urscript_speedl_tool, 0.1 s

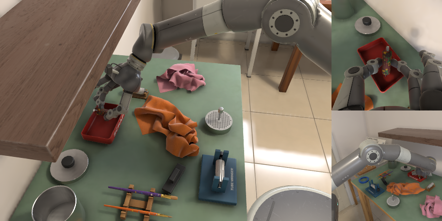R -210 628 592, -57 69 -44, -64 -4 77, 18, tips 0 -22 176, 30 95 177, 0 19 178, -30 95 176. Camera 677, -1 73 68, 100 2 0

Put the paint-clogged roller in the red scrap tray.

speedl(in_tool([-0.008, 0.000, 0.007, 0.00, 0.00, 0.00]), a=5)
rq_move(250)
set_thumb([0.000, 0.000, 0.000])
set_index([0.000, 0.000, 0.000])
set_middle([0.000, 0.000, 0.000])
set_ring([0.000, 0.000, 0.000])
